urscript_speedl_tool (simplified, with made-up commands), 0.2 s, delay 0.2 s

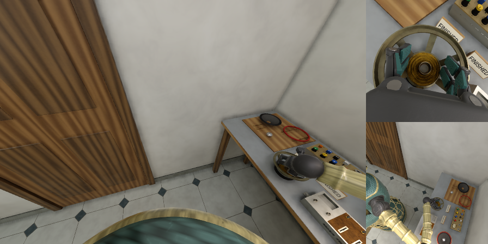R 580 608 351, 46 76 46, 71 0 -71, 79. Base. Camera 667, 0 65 76, 100 0 0

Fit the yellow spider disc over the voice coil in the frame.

speedl(in_tool([0.000, 0.000, 0.000, 0.00, 0.00, 0.00]), a=5)
rq_move(61)
set_base([0.000, 0.000, 0.00])
